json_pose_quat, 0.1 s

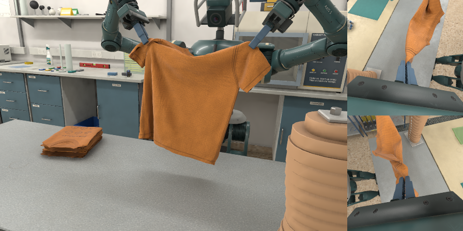R 477 -176 1281, 22 57 -79, 98 -14 17, 4. L 478 178 1280, 23 -57 -79, -97 -14 -18, 2. Base. Camera 1322 219 1302, -90 -31 -29, -33 94 2
{"right": {"position": [0.477, -0.176, 1.281], "rotation": [0.143, -0.696, -0.641, -0.290], "gripper": 0.004}, "left": {"position": [0.478, 0.178, 1.280], "rotation": [0.139, 0.698, -0.639, 0.292], "gripper": 0.002}, "base": [0.000, 0.000, 0.000]}

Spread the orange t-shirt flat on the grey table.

{"right": {"position": [0.474, -0.176, 1.314], "rotation": [0.141, -0.695, -0.643, -0.289], "gripper": 0.000}, "left": {"position": [0.475, 0.177, 1.314], "rotation": [0.137, 0.696, -0.640, 0.295], "gripper": 0.004}}
